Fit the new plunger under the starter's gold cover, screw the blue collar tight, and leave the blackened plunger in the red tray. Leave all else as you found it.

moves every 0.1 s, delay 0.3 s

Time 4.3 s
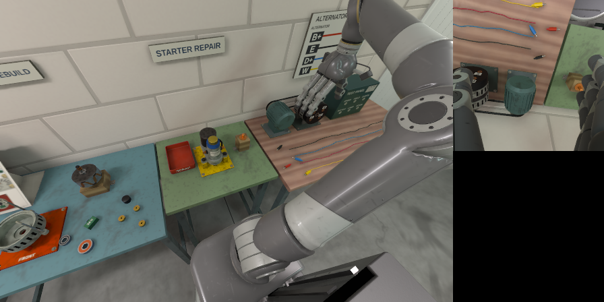C550 R590594396500600500411500455152t500408676i530590678m500590678r470590678e577543300

hold
Ri500503499r500503499
Ri500513494r500513494
Ri500520490r500520490
Ri500527483r500527483
Ri500521485r500521485
Ri500514489r500513489
Ri500507494r500507494
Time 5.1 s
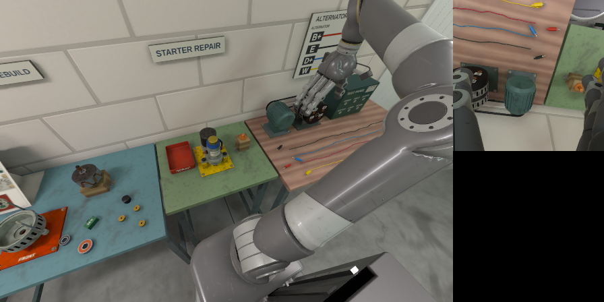C550 R590594396500600500411500455152t500408676i530606671m500590678r470606671e577543300

hold
Rt500501500m500499500
R493500499500505500500t500509500m500491500
R482500497500512500500t500512500m500488500
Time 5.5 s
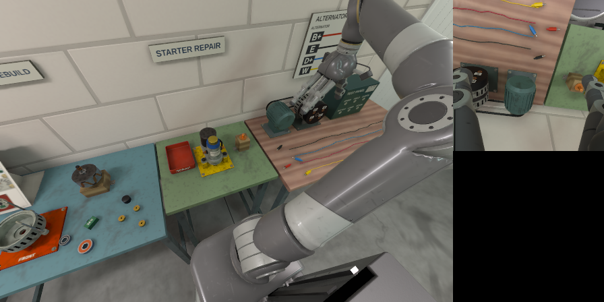C550 R590594396500600500411500455152t500407676i530624658m500590678r470624657e577543300

R470501496500521500500t500511499m500489499e486487492
R461504495500530500500t500509499m500490499e471478491
R456507494500535500500t500507500m500489500e457472491
R455508494500538500500t500507500m500488500e446470492
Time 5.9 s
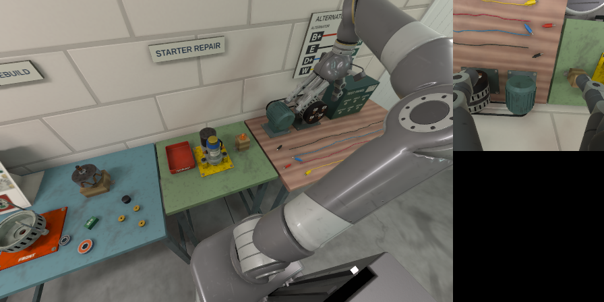C550 R586594395500600500407500463143t500415677i530625657m500581679r470625657e576542298

R455509494500541500500t500507500m500488500e439472495
R457508494500541500500t500507500m500488500e440478496
R459508494501540501500t500508500m500488500e447484496
R462507494501540501500t500508499m500488500e459490494
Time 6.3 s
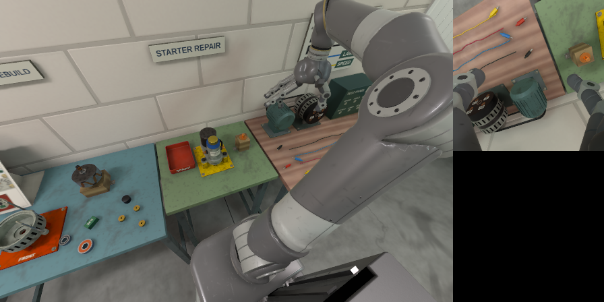C550 R568597393501600499401501514119t500425676i530625657m500568678r470625657e558530295

R463507495501541500500t500509500m500495500e472494494
R462508495500540500500t500509500m500495500
R463509495500539501500t500510500m500496500
R463509495500539501500t500510500
